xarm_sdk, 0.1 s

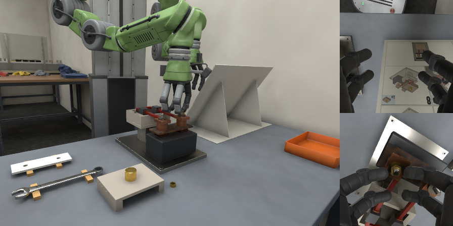R 444 26 122, 0 0 -100, 68 -74 0, 19, tips 18 -17 130, 18 18 131, -18 15 130, -18 -15 130. L 249 190 168, 0 -1 -100, -20 98 -1, 72, tips 18 44 146, 18 -44 147, -18 -44 147, -18 44 147. Base. Camera 948 -262 271, -86 45 -25, 46 89 5
right.set_servo_cartesian([443.6, 26.4, 122.3, 179.8, 0.0, 42.5])
right.set_gripper_position(130)
right.move_thumb(18.0, -17.5, 130.1)
right.move_index(18.4, 17.8, 130.6)
right.move_middle(-18.4, 14.8, 129.6)
right.move_ring(-18.4, -15.0, 129.6)
left.set_servo_cartesian([249.4, 190.4, 167.6, -179.7, -0.2, -168.5])
left.set_gripper_position(487)
left.move_thumb(18.4, 44.4, 146.1)
left.move_index(18.4, -43.9, 146.7)
left.move_middle(-18.4, -43.9, 146.7)
left.move_ring(-18.4, 43.9, 146.6)
base.move(0.0, 0.0, 0.0)

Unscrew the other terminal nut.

right.set_servo_cartesian([443.7, 26.2, 122.5, 179.8, 0.0, 40.7])
right.set_gripper_position(133)
right.move_thumb(18.0, -17.9, 130.2)
right.move_index(18.4, 17.7, 130.5)
right.move_middle(-18.4, 16.2, 129.7)
right.move_ring(-18.4, -16.5, 129.7)
left.set_servo_cartesian([249.5, 190.4, 167.6, -179.7, -0.1, -168.5])
left.set_gripper_position(489)
left.move_thumb(18.4, 43.8, 146.6)
left.move_index(18.4, -44.0, 146.4)
left.move_middle(-18.4, -44.0, 146.4)
left.move_ring(-18.4, 44.0, 146.4)
base.move(0.1, 0.0, 0.0)
